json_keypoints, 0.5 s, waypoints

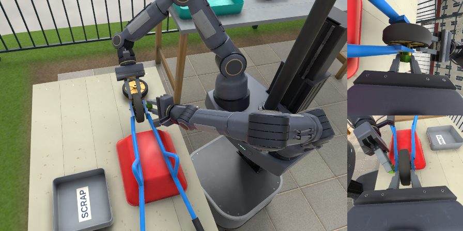R 449 -319 864, 24 79 -57, 95 -30 -1, 27. L 412 -261 836, 17 -87 -46, -15 -48 86, 26. Base. Camera 787 340 1652, -40 -48 -78, -81 58 6
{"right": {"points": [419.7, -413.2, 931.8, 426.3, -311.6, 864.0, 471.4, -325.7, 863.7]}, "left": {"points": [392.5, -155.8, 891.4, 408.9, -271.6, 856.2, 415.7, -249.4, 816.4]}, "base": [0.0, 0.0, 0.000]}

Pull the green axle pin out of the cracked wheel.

{"right": {"points": [420.5, -413.7, 932.3, 441.5, -316.8, 863.9, 460.5, -323.0, 863.9]}, "left": {"points": [355.4, -144.7, 891.8, 373.3, -254.3, 845.2, 376.3, -244.6, 827.9]}, "base": [0.0, -0.1, 0.000]}
